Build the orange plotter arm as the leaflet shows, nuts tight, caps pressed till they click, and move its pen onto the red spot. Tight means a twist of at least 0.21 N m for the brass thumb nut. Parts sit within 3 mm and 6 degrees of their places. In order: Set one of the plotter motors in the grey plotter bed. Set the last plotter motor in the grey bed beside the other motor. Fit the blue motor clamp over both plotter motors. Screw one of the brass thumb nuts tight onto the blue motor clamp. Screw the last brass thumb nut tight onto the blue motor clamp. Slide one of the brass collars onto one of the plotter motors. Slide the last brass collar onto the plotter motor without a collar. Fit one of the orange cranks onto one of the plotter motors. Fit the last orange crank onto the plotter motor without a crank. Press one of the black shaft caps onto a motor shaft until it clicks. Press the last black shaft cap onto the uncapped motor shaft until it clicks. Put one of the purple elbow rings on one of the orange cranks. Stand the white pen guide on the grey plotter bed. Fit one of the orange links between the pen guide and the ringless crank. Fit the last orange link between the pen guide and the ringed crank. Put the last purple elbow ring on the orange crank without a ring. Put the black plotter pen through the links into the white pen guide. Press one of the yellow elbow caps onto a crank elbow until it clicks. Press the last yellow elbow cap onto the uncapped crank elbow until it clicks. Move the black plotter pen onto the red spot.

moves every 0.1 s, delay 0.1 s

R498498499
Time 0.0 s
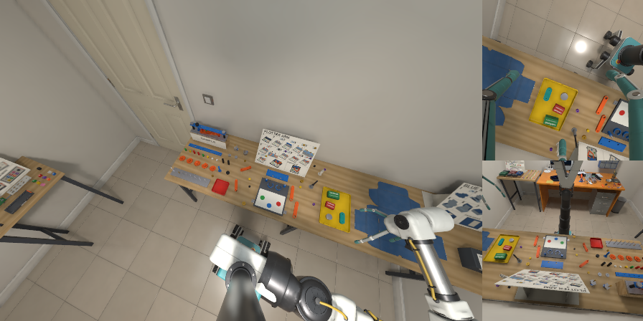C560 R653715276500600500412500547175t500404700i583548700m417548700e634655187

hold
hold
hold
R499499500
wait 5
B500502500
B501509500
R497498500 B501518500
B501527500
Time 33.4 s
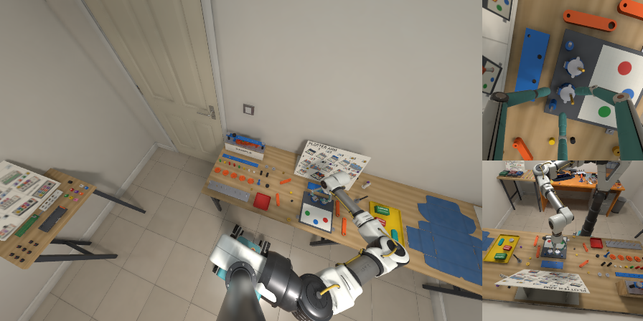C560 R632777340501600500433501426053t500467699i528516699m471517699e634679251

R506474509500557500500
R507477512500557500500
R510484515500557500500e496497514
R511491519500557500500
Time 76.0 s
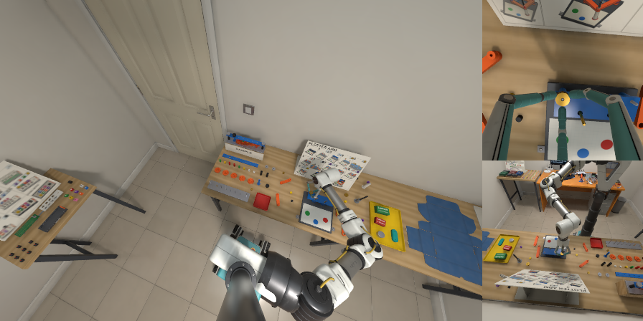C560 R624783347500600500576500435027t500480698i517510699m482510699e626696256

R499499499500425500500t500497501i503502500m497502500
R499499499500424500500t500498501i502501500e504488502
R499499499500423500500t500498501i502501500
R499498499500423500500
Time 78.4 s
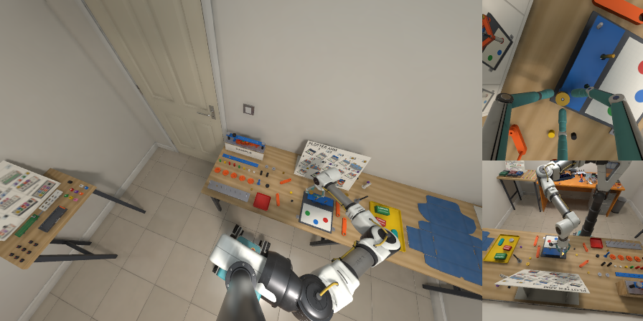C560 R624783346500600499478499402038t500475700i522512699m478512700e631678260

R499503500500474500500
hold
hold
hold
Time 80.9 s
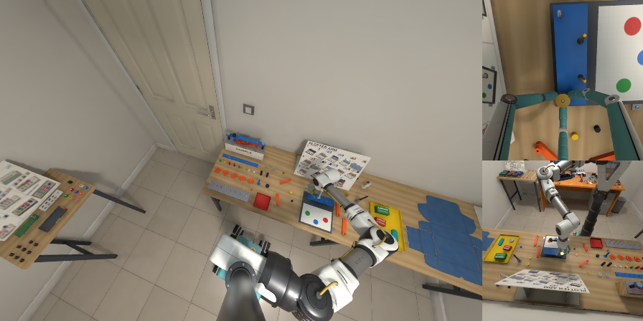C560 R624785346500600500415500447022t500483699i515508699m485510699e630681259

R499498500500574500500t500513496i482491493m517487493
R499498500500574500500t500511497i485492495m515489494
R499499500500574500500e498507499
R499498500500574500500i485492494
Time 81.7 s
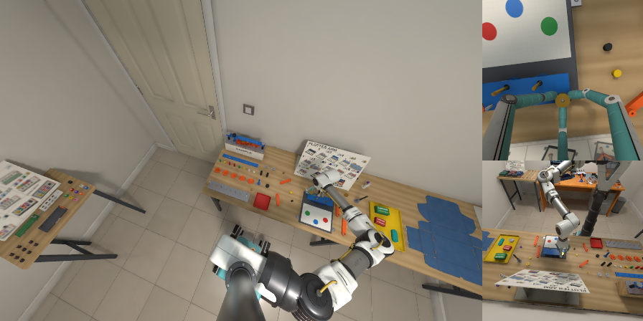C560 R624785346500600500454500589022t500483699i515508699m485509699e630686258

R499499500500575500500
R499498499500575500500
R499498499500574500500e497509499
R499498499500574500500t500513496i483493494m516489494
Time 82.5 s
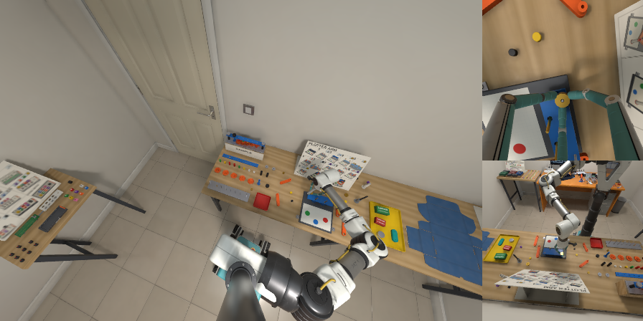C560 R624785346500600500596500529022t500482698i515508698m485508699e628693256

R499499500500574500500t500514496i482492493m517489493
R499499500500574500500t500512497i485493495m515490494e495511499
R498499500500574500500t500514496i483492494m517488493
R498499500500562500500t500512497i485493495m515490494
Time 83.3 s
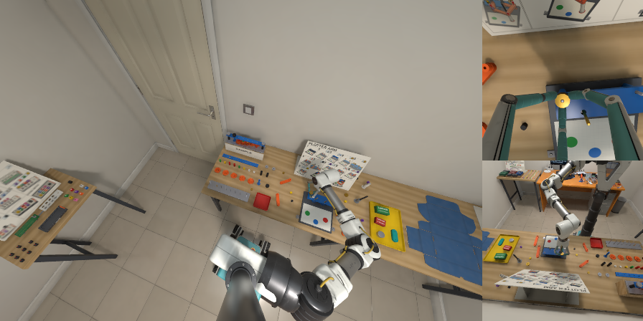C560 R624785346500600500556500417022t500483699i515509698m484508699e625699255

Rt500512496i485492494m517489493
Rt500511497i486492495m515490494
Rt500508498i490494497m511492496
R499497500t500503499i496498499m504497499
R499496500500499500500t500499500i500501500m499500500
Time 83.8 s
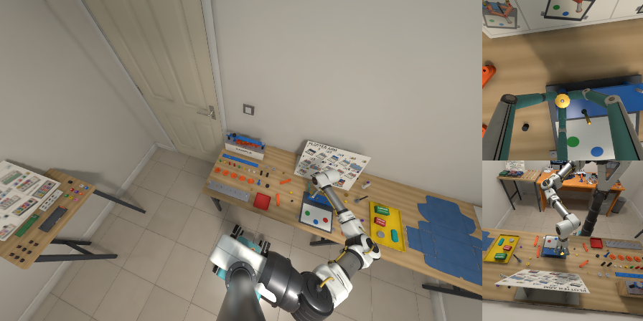C560 R624785346500600500555500416023t500482699i515509698m484508699e625699255

R499494500500496500500t500499500i501501500m499501500
R498493499500489500500t500499500i502501500m499501500
R498494499500471500500t500498500i502501500m499501500
R498496499500451500500t500495500i504502500m496502500e505489502
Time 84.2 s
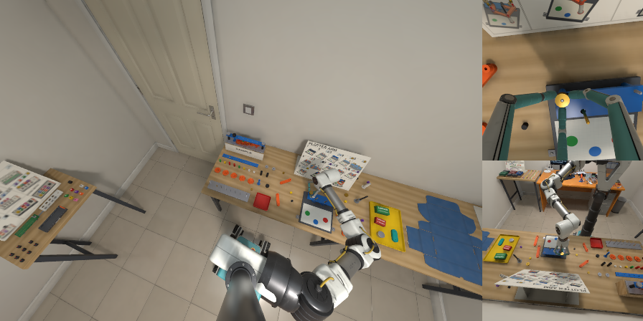C560 R624784346500600500558500419027t500481699i516510699m482510700e625698255

R498498499500437500500i504502500e506486503
R499498500500430500500t500497500m497502500
R499498499500428500500
R499498499500428500500t500499500i501501500
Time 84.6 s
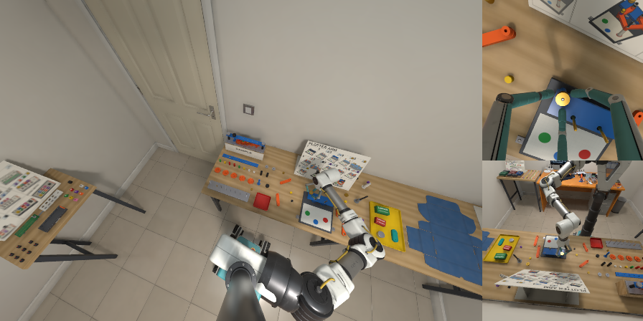C560 R624784346500600500594500466036t500476699i521512699m478512700e627694255

R499498499500428500500
R499498500500427500500e503490502
R499499499500427500500
R499499500500427500500e503489503
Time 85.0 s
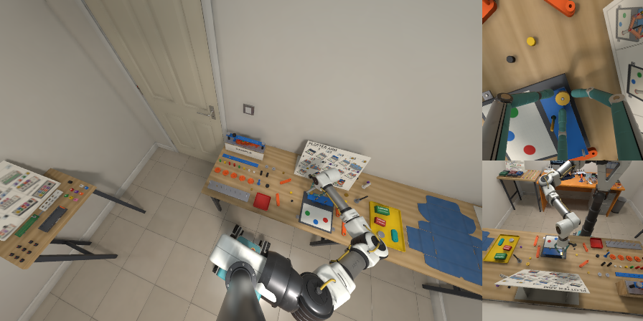C560 R624783346500600500589500545038t500475699i521513699m478512700e628692256

R498498500500427500500
R498498499500427500500
R498498500500427500500e503489502
R499499499500427500500
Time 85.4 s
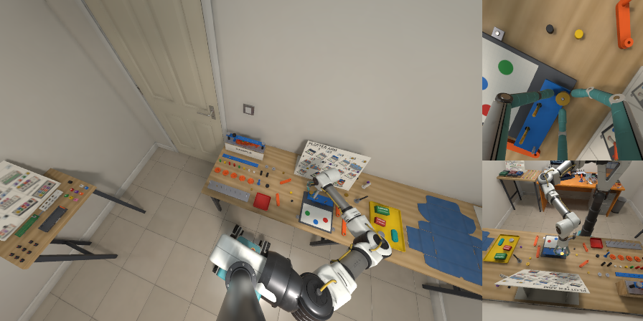C560 R624783346500600500528500596038t500475699i522513699m478512700e629688257

R499498500500427500500
R499498500500427500500
R499498499500428500500e501493504
R499498499500428500500
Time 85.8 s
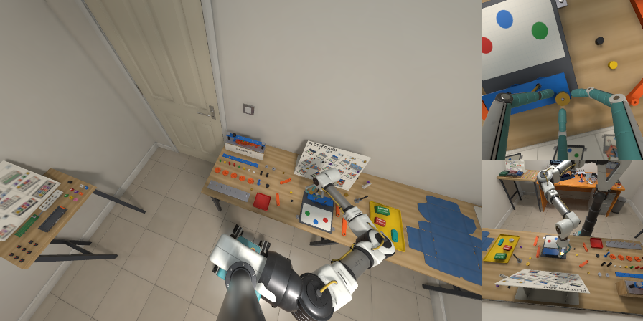C560 R624783346500600500450500586038t500475699i522513699m478512700e630685257

R499500499500427500500
R498501499500429500500e501493504
R498503500500442500500
R499504500500458500500
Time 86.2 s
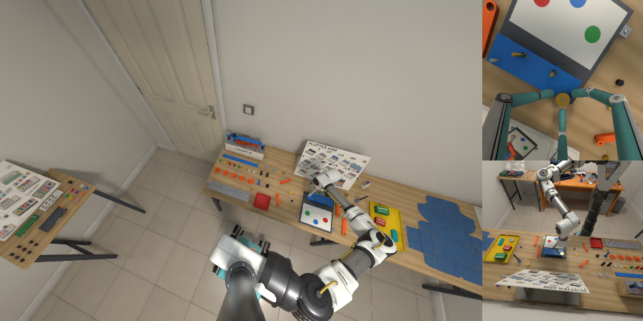C560 R624784346500600500403500523038t500475699i522513699m478512700e630683258

R498504499500476500500
R499502500500488500500
hold
hold
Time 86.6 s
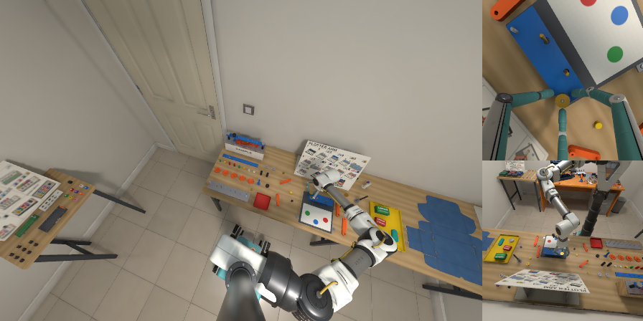C560 R624785346500600500401500486038t500475699i522513699m478512700e630682259

hold
hold
Rt500505500i496498500m505497500
Rt500511500i492495500m509495500
Rt500503499i496497499m505497498
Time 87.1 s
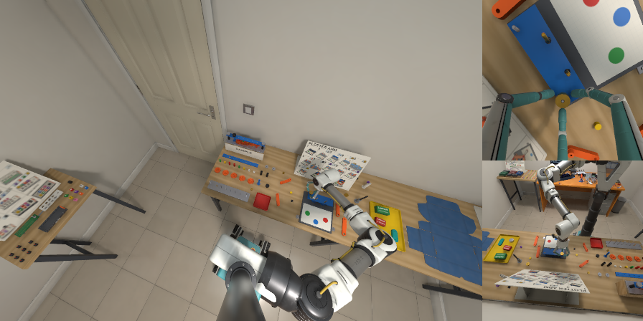C560 R624785346500600500401499485032t500478699i520512699m481511700e630682259

Rt500510497i487492496m514492495
Rt500515494i481489492m521488491
hold
Rt500513496
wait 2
Ri483489493
R498498499500512500500
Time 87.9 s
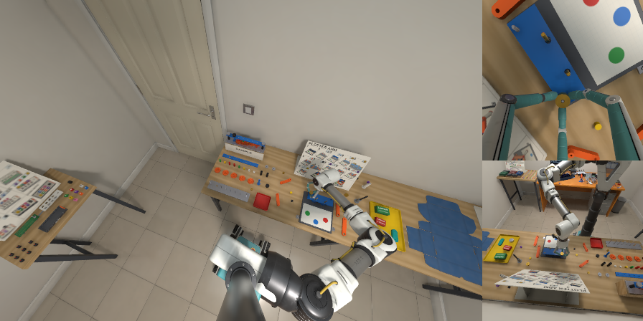C560 R624785346499600500401499485022t500483698i515509698m485508698e630682259

R498498499500534499500
R498498499500555499500e499505498
R499498499500567499500
R499498499500572500500i481492493m518489493
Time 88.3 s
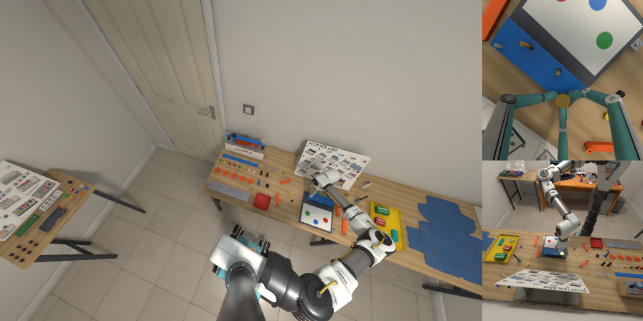C560 R624785346500600500403500523022t500483698i516508698m486509698e630683259

R499498499500573500500t500515495i478490492m521487491
R499498499500574500500t500516495i476489491m522485491e498508497
R498498499500574500500t500513496i481492493m518488493
R498498499500574500500t500515495i478490491m521486491
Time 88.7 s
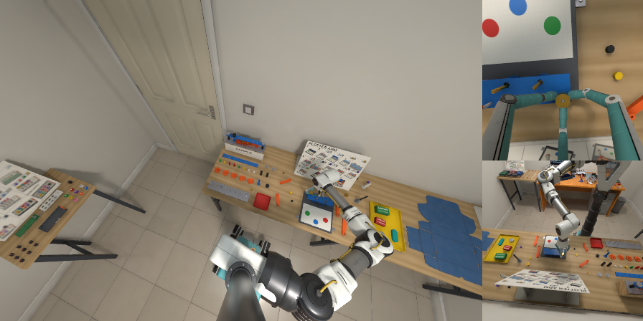C560 R624786346500600500450500587022t500483698i516508698m486509699e629686258

R498498499500574500500e498508498
R498498499500574500500
R499498500500574499500
R499498500500573499500t500517494i475488490m524484489
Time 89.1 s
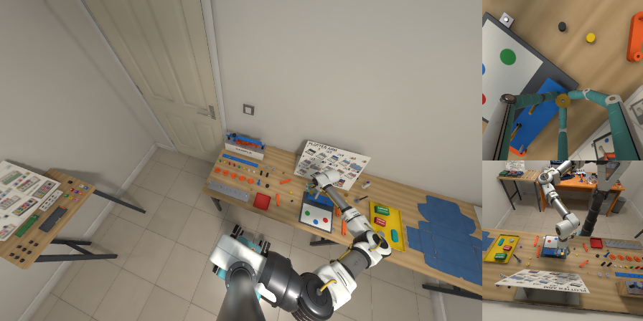C560 R624786346500600500540500592022t500483698i515509698m485509699e628690257

R499498500500573499500e497509499
R499498500500574500500
R499498499500574500500i475489490
R499498499500571500500e497509498
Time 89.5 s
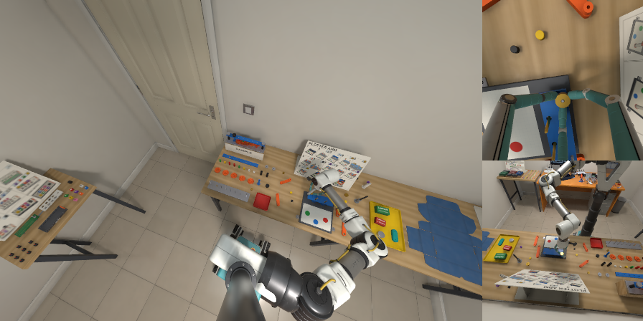C560 R624785346500600500590500543022t500483698i515508698m486509699e628692256

R499498499500564500500
R499498500500555499500t500514496i478492492m519486492
R499498500500547499500i477494492m516484492
R499498500500538499500t500516495i473494491m518481491
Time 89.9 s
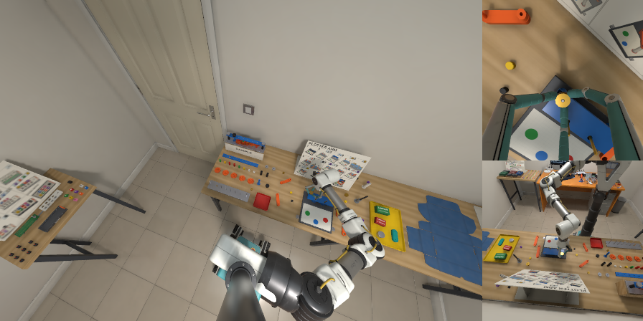C560 R624785346500600499597500475022t500483698i517506698m488511698e627695256

R499498500501531500500t500519493i470493489m521479489
R499498500500522500500t500520493i469493488m522478488
R499498500500513500500i468494488m522477488
Rm521476488
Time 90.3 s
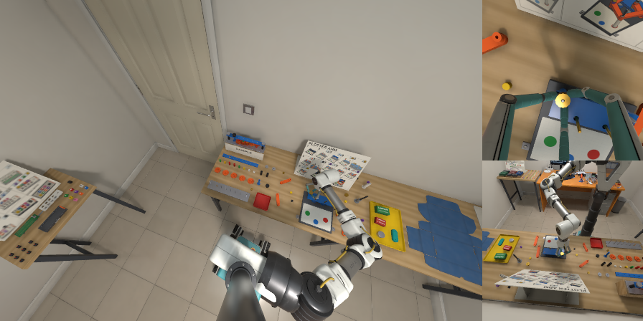C560 R624785346500600500584500445022t500483698i517506698m488511698e626697255

hold
Ri467496488m520475488
hold
Rt500515495i475497491m516481491
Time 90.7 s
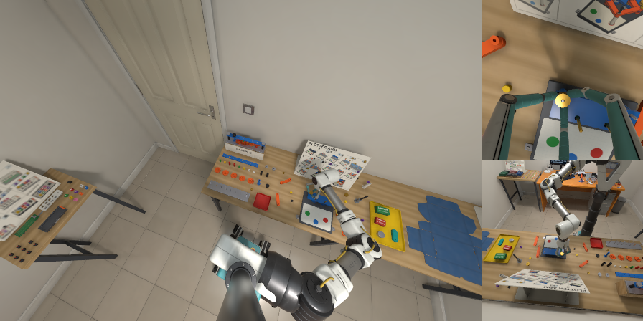C560 R624785346500600500582500443022t500483698i516506698m487511698e626697255

R499497499t500505499i491499498m506493498
Rt500499500i501500500m500501500
Rt500499500m499501500
Rt500499500i501501500m498500500
Rt500499500i501502500m498500500
Rt500498500i502502500m498501500
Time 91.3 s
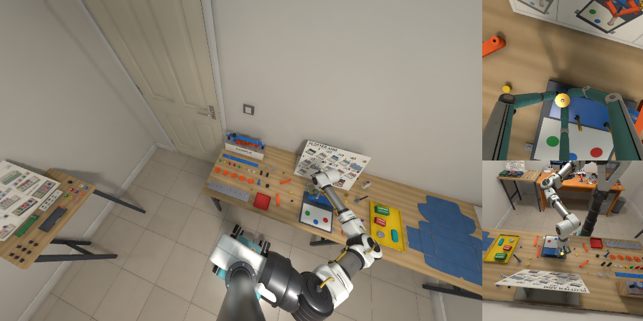C560 R624785346500600500582500443027t500480699i519506699m486512699e626697255

hold
hold
R500488500t500499500i500502500m497500500e503493500
R502477500500498500500t500498500i500503500m496499500e506488499
R510466500501491500500t500498501i500503501e509482498
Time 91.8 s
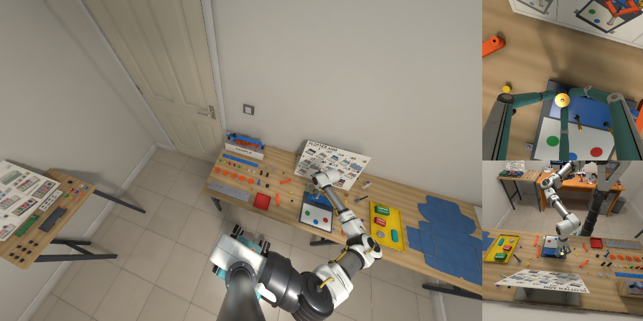C560 R624785346500600500582500442031t500478699i521508699m483513699e626697255

R519464499500482500500i501502501m498499501e510480497
R530469499500470500500e509480498
R538479499500459500500i500501500m499500500e508480500
R543490499500453500500e505484502
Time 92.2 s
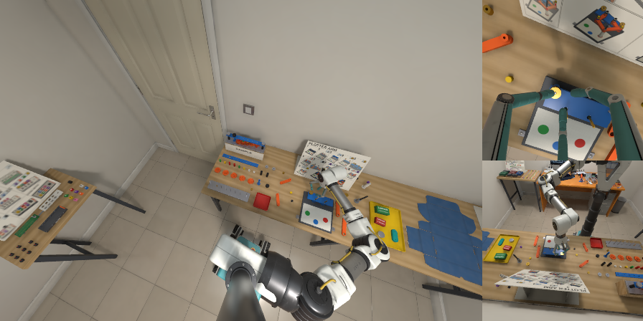C560 R629774346500600500590500457035t500476700i521511700m480512700e629691255

R544499499500453500500
R539505499500460499500
R530506499501469499500
R518504499501481499500
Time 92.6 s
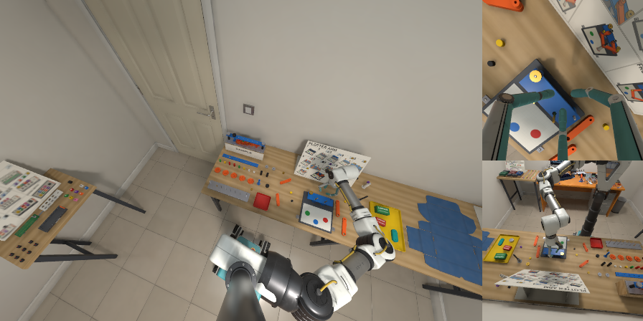C560 R643773346499600500600501506036t500476700i521512699m479512699e630687256

R509501499
hold
hold
hold
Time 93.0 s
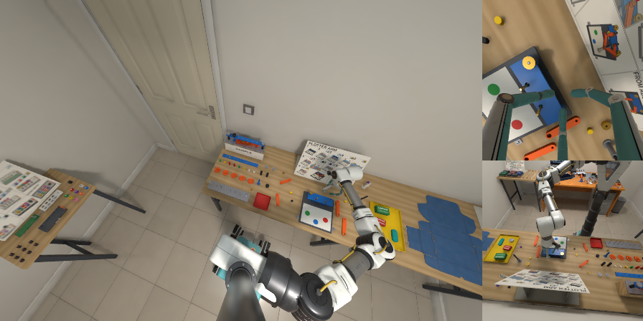C560 R648774346500600501598500522036t500476700i521512699m479512699e630686256

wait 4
Re500503501
R498498499e501505501
Re502506501
Re502507500
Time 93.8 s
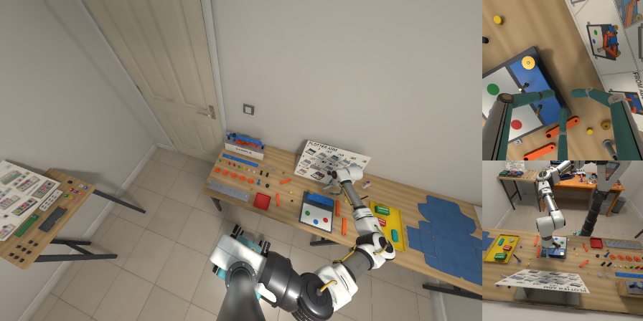C560 R648774346500600501598500522036t500476700i521512699m479512699e630686256

Re502508500
Re502510500
Re503511501
Re503512500
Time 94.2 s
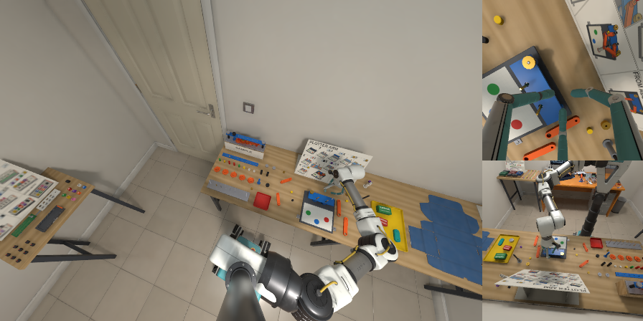C560 R648770346500600501598500522036t500476700i521512699m479512699e631685255

R499498499e503513500
Re503513500
Re503513500
Re504513501
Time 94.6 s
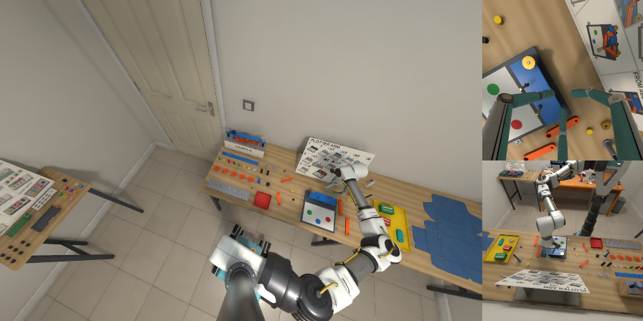C560 R648763345500600501598500522036t500476700i521512699m479512699e632682254

Re504515501
Re504516501
R498497500e504516501
Re504516501
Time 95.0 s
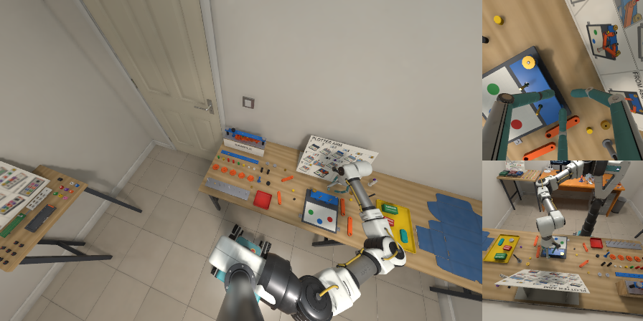C560 R647755344500600501598500522036t500476700i521512699m479512699e633679252

Re504516501
Re504516501
Re504517501
Re504517502
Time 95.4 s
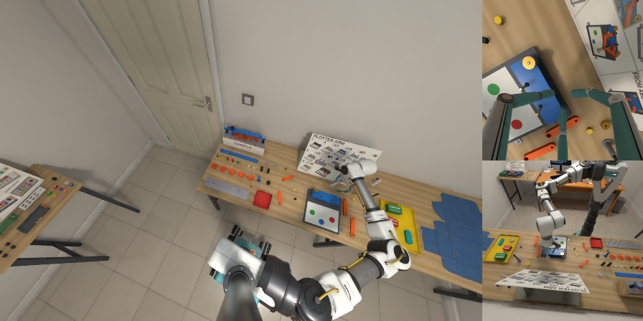C560 R646748342500600501598500522036t500476700i521512699m479512699e633676250

Re504517502
Re504516502
Re505516502
Re505518502
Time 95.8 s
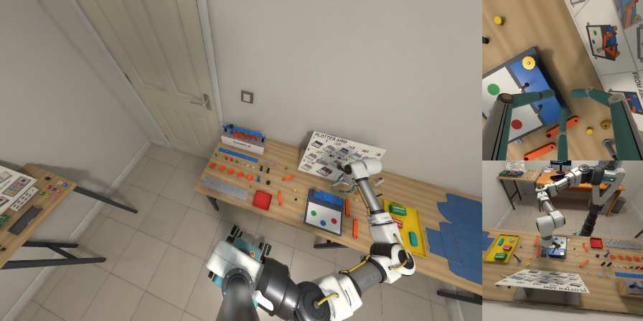C560 R644740339500600501598500522036t500476700i521512699m479512699e633673246

Re505518503
Re505518503
Re505518503
Re505518504
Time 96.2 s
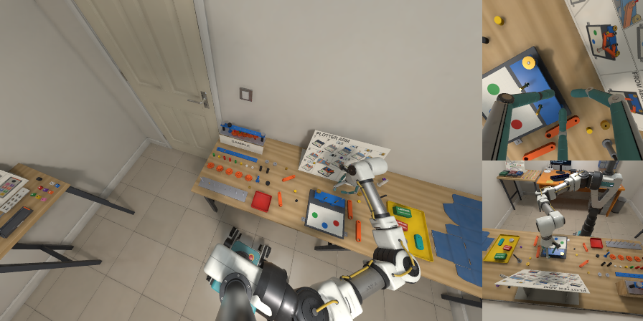C560 R642731334500600501598500522036t500476700i521512699m479512699e632670242

Re505518504
Re505518504
Re506518504
Re506519505
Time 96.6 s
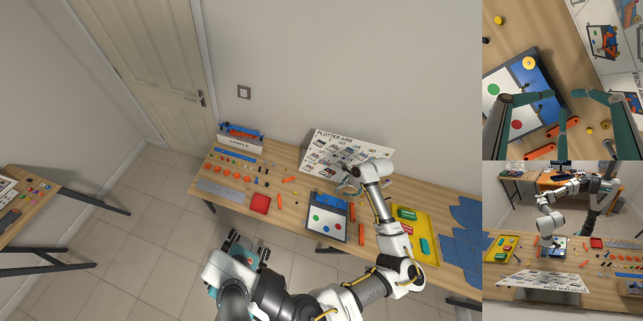C560 R639723328500600501598500522036t500476700i521512699m479512699e631668237

Re506519505
Re506519505
Re506519506
Re506519506
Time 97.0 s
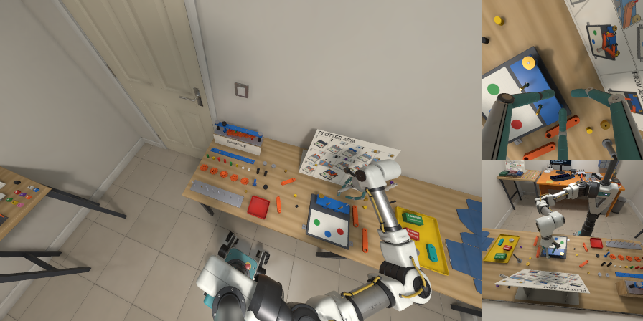C560 R634713319500600501598500522036t500476700i521512699m479512699e629665230

Re506519506
R499499499e506519506
Re506517506
Re505514506
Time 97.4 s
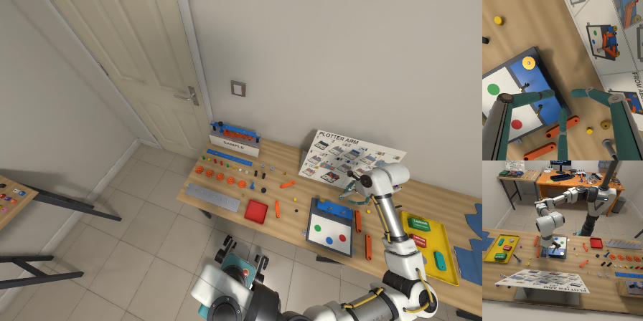C560 R630705312500600501598500522036t500476700i521512699m479512699e626662224

R498500499e504512505
Re503511505
Re503510504
R499500500
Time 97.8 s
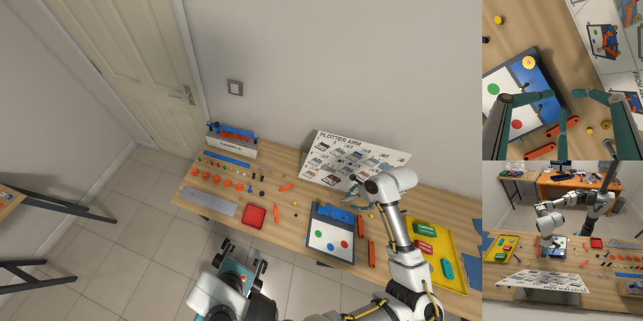C560 R626698304500600501598499522036t500476700i521512699m479512699e624659218

Re502506504
hold
hold
hold
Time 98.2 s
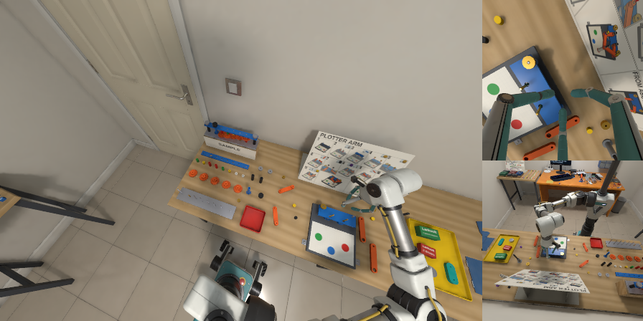C560 R625696301500600501598500522036t500476700i521512699m479512699e623658215

hold
R507494499500494500500e500495501
R518491500500487500500e501486500
R532490499500476500500e501477497
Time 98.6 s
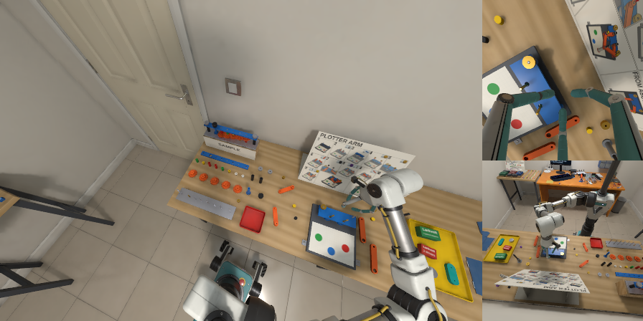C560 R625695301500600501597500523036t500476700i521512699m479512699e623657215

R542493499500466500500e500471497
R547499499500458500500e499471497
R550503498500454499500e499480503
R550508498500452499500e498491507
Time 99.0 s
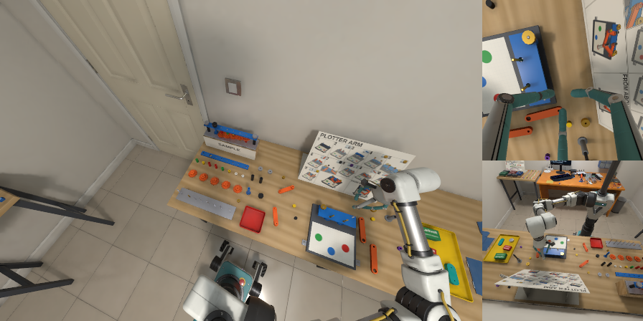C560 R639693301499600500581501559036t500476700i521512699m479512699e623647214

R550511499500451499500e497499512
R548514499500450499500
R546517499500450499500
R542524499500451499500
